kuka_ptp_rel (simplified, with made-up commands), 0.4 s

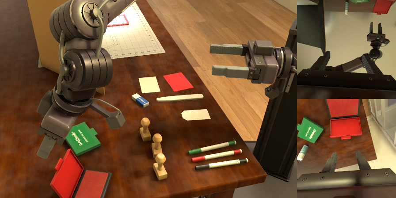R joints 70 21 -57 25 -60 -55 140, 694 -391 142, 17 -45 -88, 93 37 0, 50. L joints -2 19 -50 110 -14 -2 11, 373 -176 239, 42 -91 0, 91 42 0, 86. Torso joints 772. Camera 969 5 583, -68 -41 -60, -52 86 0

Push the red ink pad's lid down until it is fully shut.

R: PTP_REL {A1 0.25, A2 0.17, A3 0.62, A4 0.43, A5 -0.75, A6 -0.64, A7 0.22}
L: PTP_REL {A1 0.04, A2 0.00, A3 0.31, A4 0.73, A5 -0.30, A6 -0.69, A7 0.32}
SET_torso({t1 -33.2})
